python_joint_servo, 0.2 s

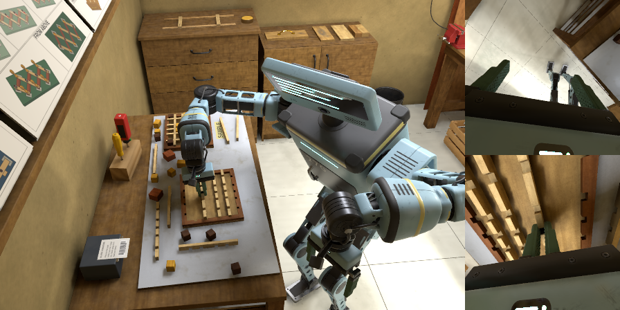R joints 120 54 -93 109 -85 89 -8, 475 -266 47, -7 3 -100, 88 -46 -8, 9. L joints 1 133 39 99 127 -87 33, 476 337 252, 0 0 -100, 0 -100 0, 110. Torso joints 378. Base. Camera 956 653 1057, -44 -64 -63, -81 58 -3
right.servo_j([2.101, 0.951, -1.616, 1.898, -1.487, 1.556, -0.147])
right.gripper.move(0.009)
left.servo_j([0.010, 2.323, 0.682, 1.725, 2.213, -1.512, 0.569])
left.gripper.move(0.110)
torso.move(0.378)
base.move(0.000, 0.000, 0.000)

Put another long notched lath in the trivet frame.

right.servo_j([2.100, 0.960, -1.627, 1.945, -1.554, 1.535, -0.107])
right.gripper.move(0.000)
left.servo_j([0.008, 2.324, 0.682, 1.723, 2.214, -1.512, 0.568])
